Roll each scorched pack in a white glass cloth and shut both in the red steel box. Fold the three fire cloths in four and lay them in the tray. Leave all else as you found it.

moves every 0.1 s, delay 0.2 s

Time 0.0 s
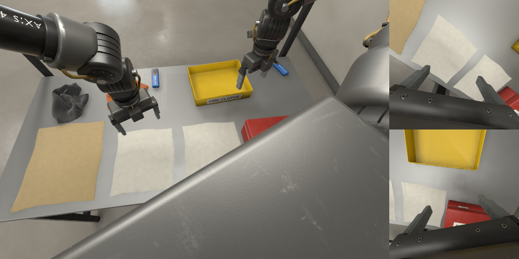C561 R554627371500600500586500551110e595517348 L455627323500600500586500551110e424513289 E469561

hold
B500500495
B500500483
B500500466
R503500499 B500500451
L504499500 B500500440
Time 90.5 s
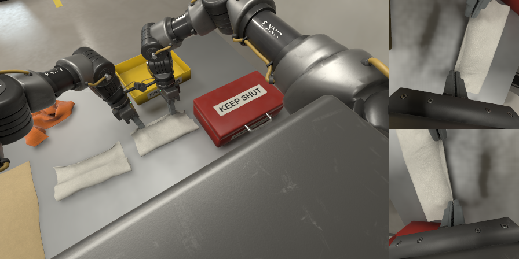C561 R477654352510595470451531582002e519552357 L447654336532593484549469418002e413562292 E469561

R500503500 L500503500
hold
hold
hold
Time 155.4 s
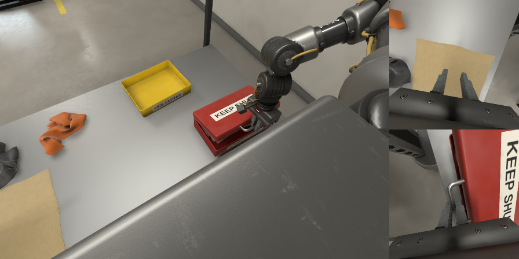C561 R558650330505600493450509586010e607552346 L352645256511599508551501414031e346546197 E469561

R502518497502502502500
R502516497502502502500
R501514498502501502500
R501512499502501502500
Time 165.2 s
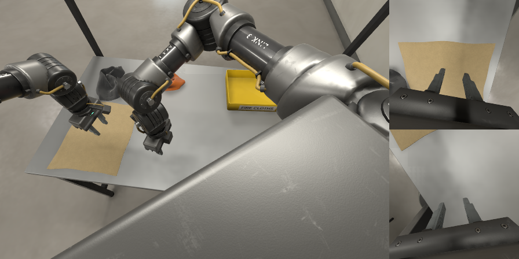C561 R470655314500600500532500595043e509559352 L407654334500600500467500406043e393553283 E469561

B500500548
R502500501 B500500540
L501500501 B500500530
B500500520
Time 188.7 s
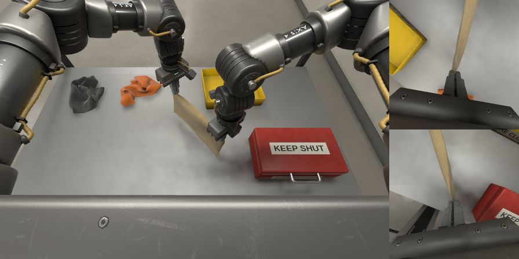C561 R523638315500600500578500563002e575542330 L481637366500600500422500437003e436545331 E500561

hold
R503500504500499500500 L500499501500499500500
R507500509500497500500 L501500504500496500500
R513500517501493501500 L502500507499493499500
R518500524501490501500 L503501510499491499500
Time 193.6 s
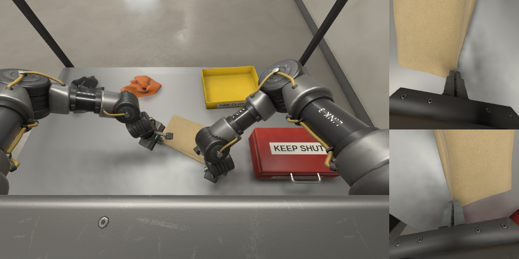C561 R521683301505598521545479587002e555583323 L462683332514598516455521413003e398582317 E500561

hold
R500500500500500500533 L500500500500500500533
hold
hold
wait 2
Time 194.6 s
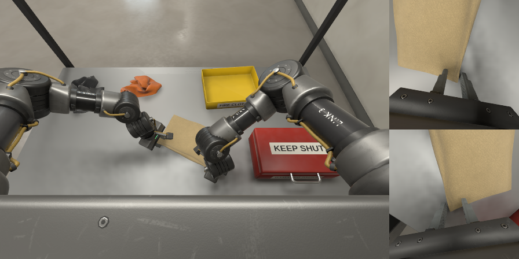C561 R521683301505598521546479587035e555583323 L462683332514598516455521413036e398582317 E500561

hold
R500496499 L500496500
R499491499499500500500 L499491499499500501500
R499484498498500501500 L499484499498500502500
R499479498496500502500 L499479499496500502500
R500479498496499502500 L500478498496499502500
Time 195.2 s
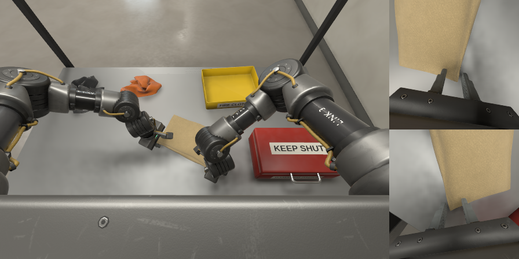C561 R520680301505598520546480587035e556581324 L461681332514598515455520413036e398579318 E500561

R500480500496497502500 L500479497496497502500
R501483504496492502500 L500483495496492501500
R502485511496487501503e522481507 L501486494495487501503
R505487519496484501500e527479506 L502488492495483501500
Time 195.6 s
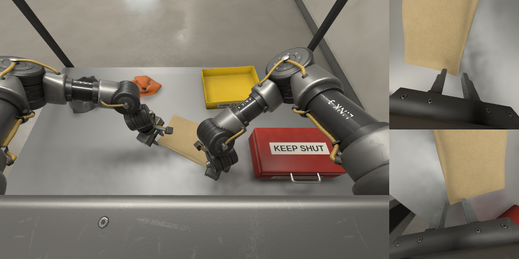C561 R520672301501599515543486589035e560574327 L461672331511599510457514411036e399574321 E500561

R506488526496483501500e530478505 L504488491496483500500
R507490532496483501500e533481503 L504489490496483500500
R507491534496483501500e529483501 L505490489496484500500
R507492535496483501500e526482501 L506492488496484501500
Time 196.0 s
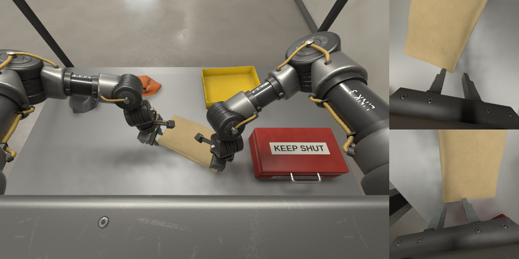C561 R522667309497600509524492597038e571566328 L462667328509599507477509403039e401572322 E500561

R506493535496483502500e520484500 L507494488495484500500
R505495533496483502500 L507496489495483500500
R503497530497483501503 L507498491496483500503
R499499527498483501500 L509499493498483500500
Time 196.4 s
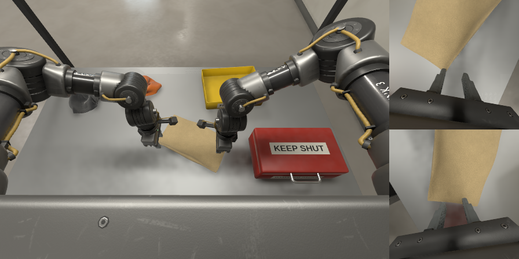C561 R524664322494600502501498600038e579560329 L464664324508600503499503400039e403572323 E500561

R497500526499483500500 L511499494499483500500e511502503
R495500526500483500500 L513500495500483500500e513502504
R494499526500482501500 L515500496501483500500
R493500524500482501500 L517500496500483499500
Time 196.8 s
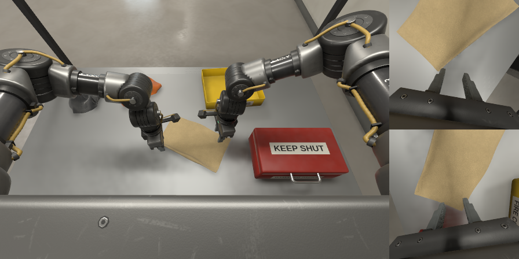C561 R524664333493600498478501598041e577558329 L468664321507600501523500403042e407573324 E500561

R492500523500483501500 L519499496500483499500e519500505
R490500520500483500503 L519500496500483499500e521499505
R490499517501483500500 L518500496501483500503e522499505
R490500513501483500500 L517500496500482500500e522497505
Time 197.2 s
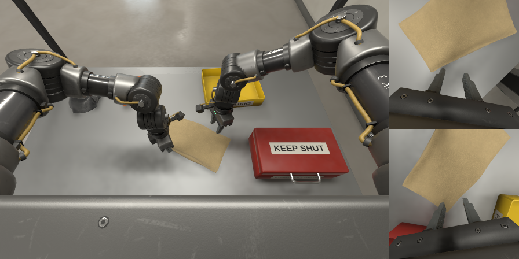C561 R521664343492600496456501590041e571557330 L475664319507600504544500410042e415574325 E500561

R490500509500483501500 L516500496500483500500e522493506
R489501506500483501500 L516501497500483499500e520496504
R489501505500483500500 L516502497501483499500
R487503504500483500500 L514503497501483499500
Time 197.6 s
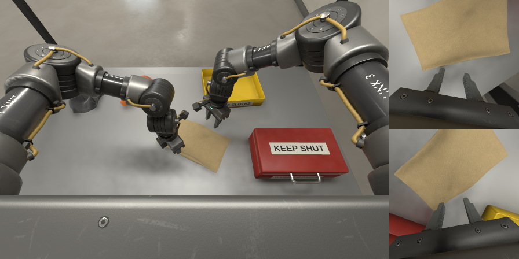C561 R518664347493600494438500579044e566556330 L481664318506600505562500422045e421573327 E500561

R485503503499483500500e482507498 L514503497501483499500
R485504501499483501500e483509499 L513504497500483500500
R486504501500485501500e484509499 L513504498500485500500
R489504500500488500500e488508497 L510503499500488500500
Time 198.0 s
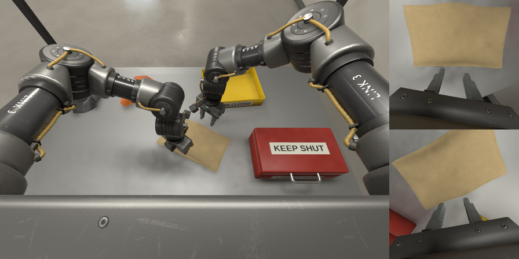C561 R512665349494600492420500559044e557558330 L487665317506599508580500441045e430575327 E500561

R493502500500492500500e491507499 L507502499501492500500
R496501500e497504499
hold
R500500500500500500500
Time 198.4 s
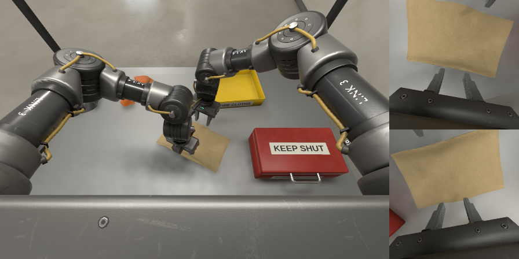C561 R508666349495599491412500547044e553560329 L491666316505599509588500453045e434577327 E500561

hold
hold
R499504500500500500503 L500504501500500500503
R498510501 L501510502499499500500
R497519502501500500500 L502518504
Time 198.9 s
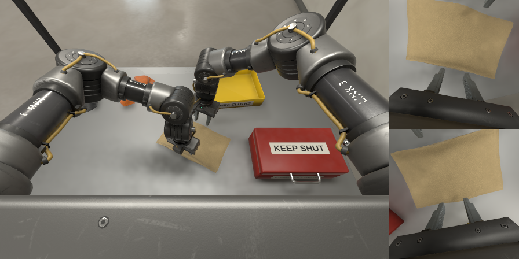C561 R508666349495599491411500546044e553560329 L491666316505599510588500453045e434577327 E500561

R497524503501499499500 L503524506
R497525502501499499500e490525493 L502525505499500500500
R498523501 L501523503
R499519500501500500500 L500519501
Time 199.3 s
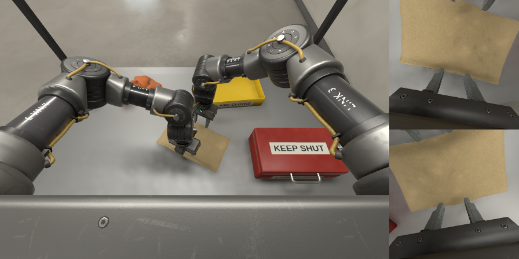C561 R507674350496600491411500546047e550565328 L492674318504600508589500454048e434581325 E500561

R500516500 L500516500
R501513500 L500513499
R500511500 L500510500
R500507500e499511497 L500508500
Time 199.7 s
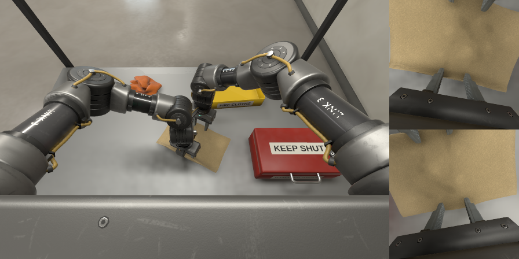C561 R507682351496600492411500546047e547574325 L492682319504600508589500454048e434587323 E500561

R500506500e500511497 L500506500
R500504500 L500504499
R500502500
L500501500
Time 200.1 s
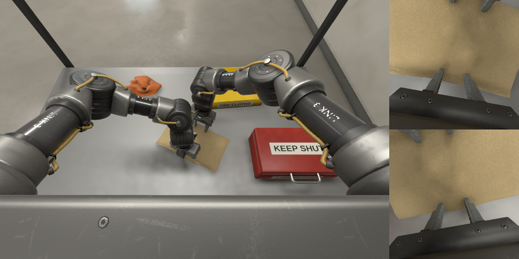C561 R507684351496600492411500546047e547577324 L492684319504600508589500454048e434589322 E500561

hold
L500501500
hold
hold
R500501500500500500496 L500501500500500500496
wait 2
